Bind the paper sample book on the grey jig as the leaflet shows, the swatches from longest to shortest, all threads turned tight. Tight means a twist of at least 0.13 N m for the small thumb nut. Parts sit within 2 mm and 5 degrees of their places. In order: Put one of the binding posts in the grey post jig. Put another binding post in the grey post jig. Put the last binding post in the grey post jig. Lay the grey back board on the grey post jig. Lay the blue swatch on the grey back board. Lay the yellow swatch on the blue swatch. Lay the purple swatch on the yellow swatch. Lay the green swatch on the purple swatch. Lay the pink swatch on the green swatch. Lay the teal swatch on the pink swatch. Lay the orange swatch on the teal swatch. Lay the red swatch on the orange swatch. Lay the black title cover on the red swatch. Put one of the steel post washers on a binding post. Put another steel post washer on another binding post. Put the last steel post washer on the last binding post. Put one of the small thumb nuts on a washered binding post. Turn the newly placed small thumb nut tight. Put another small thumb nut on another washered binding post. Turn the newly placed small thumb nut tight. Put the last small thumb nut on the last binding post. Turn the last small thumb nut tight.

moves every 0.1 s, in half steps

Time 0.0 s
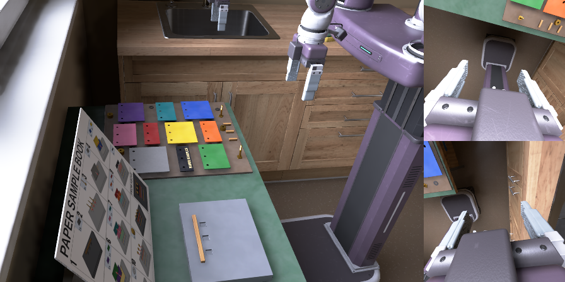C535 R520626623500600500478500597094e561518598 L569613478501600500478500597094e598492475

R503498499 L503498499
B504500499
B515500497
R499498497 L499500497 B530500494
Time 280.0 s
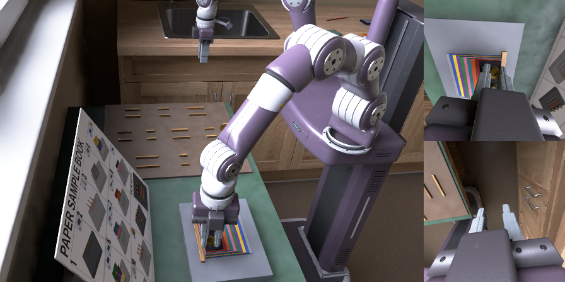C535 R508653602500600500483500598031e552548578 L516672399499600500400499507018e558568429

L501498498498620499500
L501498498499622497500
L500498500498620499500
L500498500498620499500
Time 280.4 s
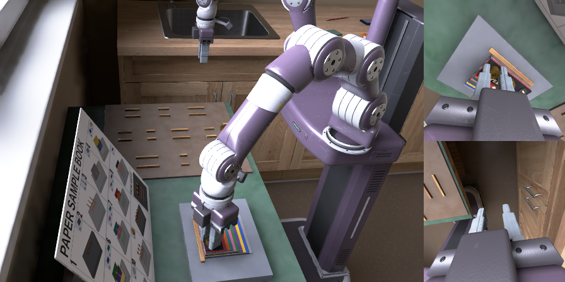C535 R508653602500600500483500598031e552548578 L516672399500600500444500583018e558568429

L502498501498622499500
L500498500498620499500
L500498500497620501500
L500498500497620501500
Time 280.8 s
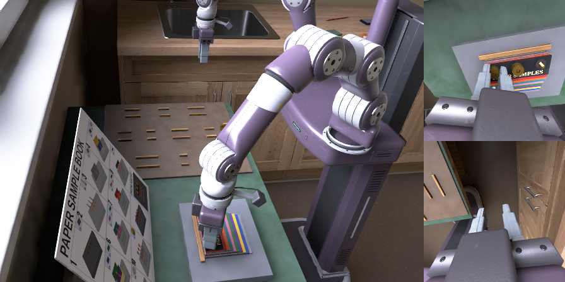C535 R508653602500600500483500598031e552548578 L516672399500600500529500596018e558568429

L502498501500622500500
L502498501498622499500
L503498499498622499500
L503498499500622500500
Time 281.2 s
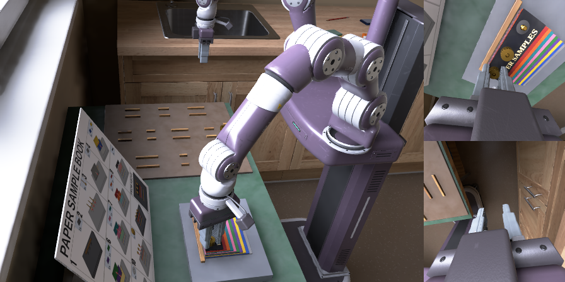C535 R508653602500600500483500598031e552548578 L516672399501600500593499537020e558568429

L501498498500624500500
L500498500499622502500
L500498500499622502500
L500498500500612500500
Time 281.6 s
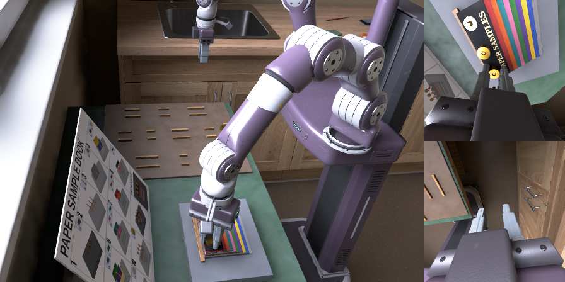C535 R508653602500600500483500598031e552548578 L516672399500600500587500451019e558568429

L500498500500572500500
hold
L502500501499504502500
hold
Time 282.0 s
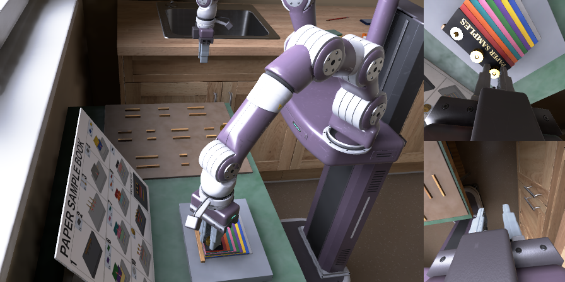C535 R508653602500600500483500598031e552548578 L515672399500600500575500434018e558568429

hold
L502500501500500500510
hold
hold
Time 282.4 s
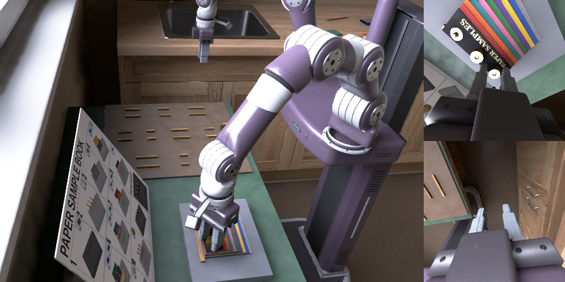C535 R508653602500600500483500598031e552548578 L515672399500600500575500434028e557568429

L502498501
L502494501
L502484501
L503474506500498500500
L504468527500486500500
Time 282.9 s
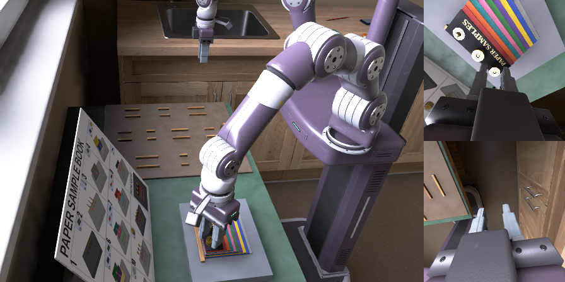C535 R508653602500600500483500598031e552548578 L515669399500600500575500434028e558566430

L507470551500472500500
L508482581500470500500
L511498600500476500500
L512506607502478501500
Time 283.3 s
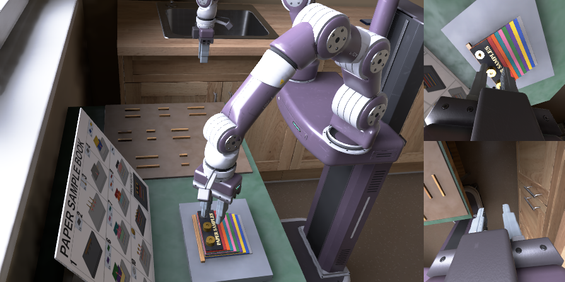C535 R508653602500600500483500598031e552548578 L517666415500600499587500450028e561560440

L511506609502478501500
L513508610503478499500
L514508613503480499500
L513508615503480499500
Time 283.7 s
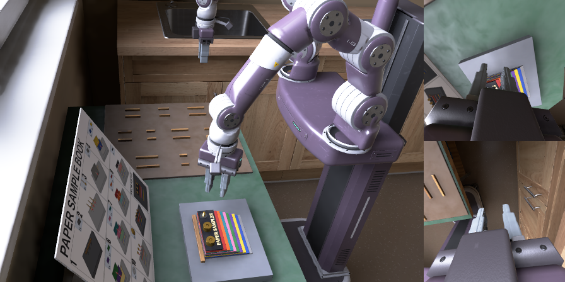C535 R508653602500600500483500598031e552548578 L519667438500600499594500465028e562556452

L513508615503480499500
L511508614502480501500
Re500498500 L513508615502480501500e507504556
L513508615504478500500
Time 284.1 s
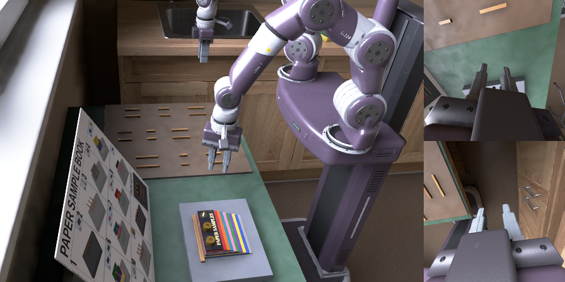C535 R508653602500600500483500598031e552548578 L522669463500600498598500479028e563555464

L513508615504478500500
L513508615503480499500
L513508615503480499500
L514508613504480500500
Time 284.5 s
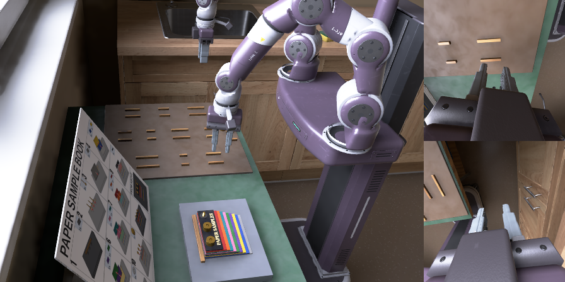C535 R508653602500600500483500598031e552548578 L524671487500600498600500495028e563557477

L513508615504480500500
L512508612504478500500
L511508609503478499500
L511508609503478499500
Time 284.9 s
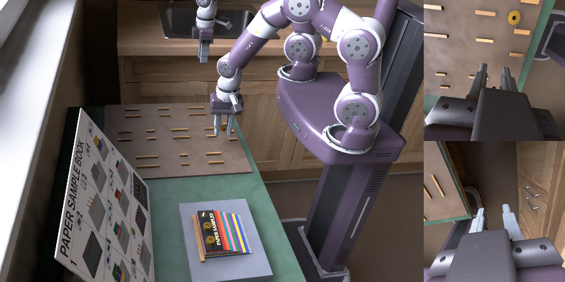C535 R508653602500600500483500598031e552548578 L527673511500600499599500511028e563560489

L513508606504476502500
L510512586504470502500
L507516560503468499500
L504514531503478499500
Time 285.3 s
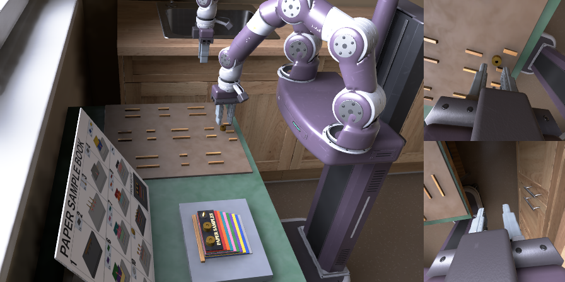C535 R508653602500600500483500598031e552548578 L529676529500600499595500532028e563566500

L503512511
hold
hold
R503498499
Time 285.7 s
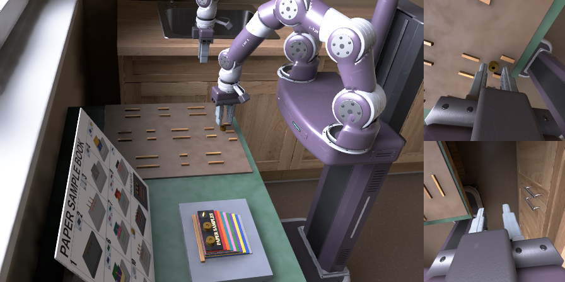C535 R508653602500600500483500598031e552548578 L529678531500600500594500535028e563567501

hold
L501500498
L501506498
L501512498
L501520498
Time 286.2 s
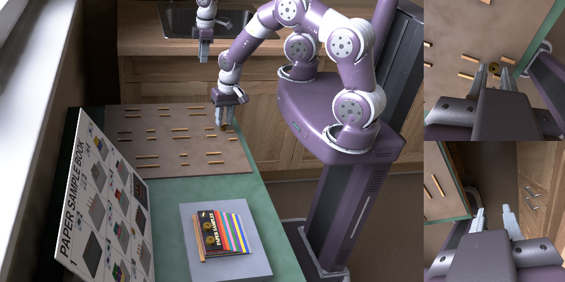C535 R508653602500600500483500598031e552548578 L529679531500600500594500535028e562568501

L501524498
L502520496
L502512496
hold
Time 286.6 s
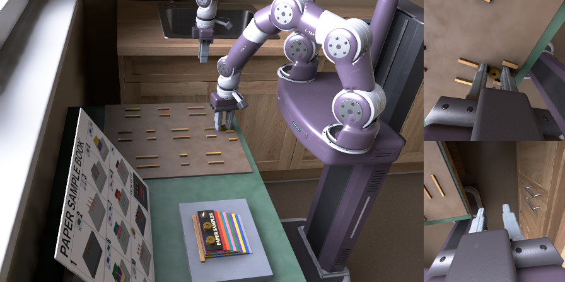C535 R508653602500600500483500598031e552548578 L529684530500600500594500535028e561571503

L503500499502500501472
hold
hold
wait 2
L501490498
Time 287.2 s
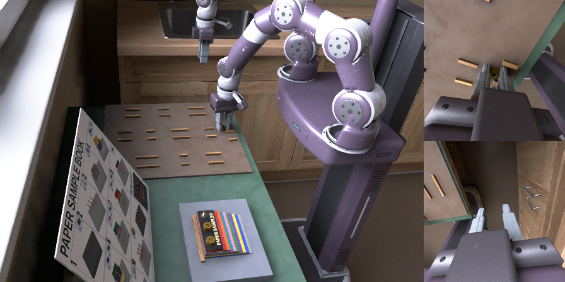C535 R508653602500600500483500598031e552548578 L529684530500600500594500535018e561571502

L502478496
L500460491500498500500
L499446479500494500500
L495450453500484500500
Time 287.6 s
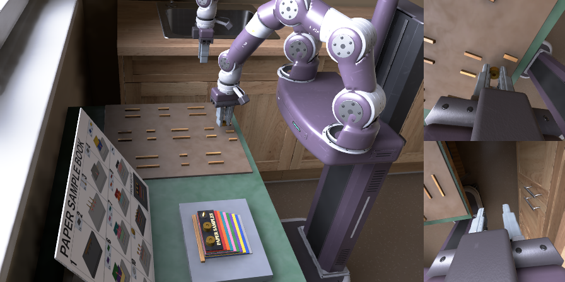C535 R508653602500600500483501598031e552548578 L528676528499600501593500537018e563565499

L493464422498472499500
L488476401498464499500
L487482390498462499500
L488484388498460499500
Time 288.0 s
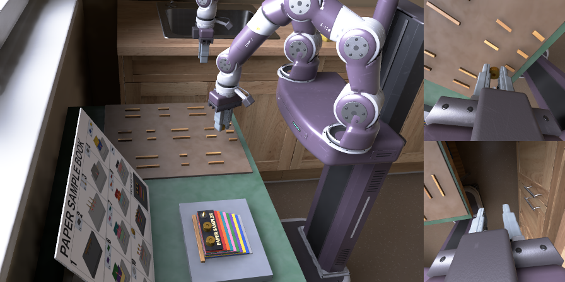C535 R508653602500600499483501598031e552548578 L526670509500600501582499558018e564559487

L487484390498460499500
L486484387498460499500
L487486385497460501500
L486486387497460501500
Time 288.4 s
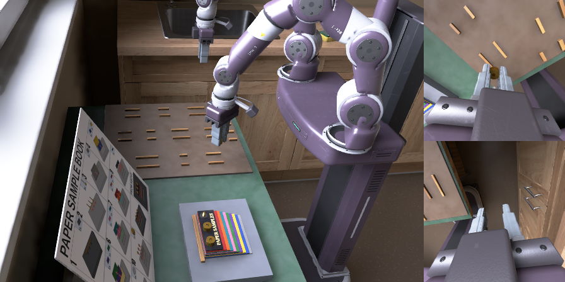C535 R508653602500600499483501598031e552548578 L522667486500600501561499579018e564555475

L487484390497460501500
L486484387498460499500
L487484385498460499500
L488484388497460501500
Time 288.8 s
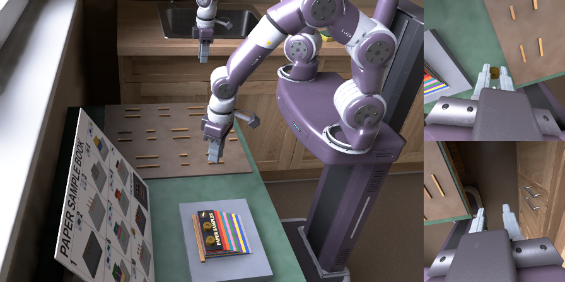C535 R508653602500600499483501598031e552548578 L519664463500600502536498593018e564554463

L487484390496460500500
L486484387496460498500
L487486385498460499500
L486486387497460501500
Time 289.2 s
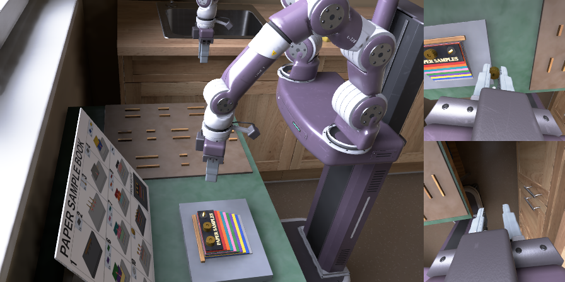C535 R508653602500600500483501598031e552548578 L516661439500600501507499600018e563555452

L487486394497462501500
L489494413497470501500
L492504437498478499500
L493508465498488499500
